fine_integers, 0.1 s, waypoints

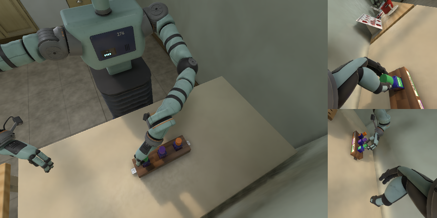R 466 -390 208, 38 -4 -92, 66 71 24, 45, tips 13 10 105, 21 67 105, 5 68 105. L 563 -84 109, 0 1 -100, -40 92 0, 18, tips 13 -22 105, 21 -51 105, 5 -54 105. Base. Camera 750 -101 724, -48 26 -83, 46 89 1
46622,-38981,20764,10581,25476,1556,4466,1291,1039,10450,2052,6739,10493,491,6791,10529,56298,-8399,10919,-6333,30736,88,1824,1313,-2172,10457,2085,-5142,10544,498,-5370,10494,0,0,0

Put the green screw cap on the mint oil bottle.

46654,-38986,20750,10718,25443,1595,4420,1217,1079,10450,2041,6704,10556,489,6809,10533,56341,-8448,10735,832,31370,-2,2043,1313,-2072,10457,2085,-5242,10544,498,-5470,10494,70,-57,-5
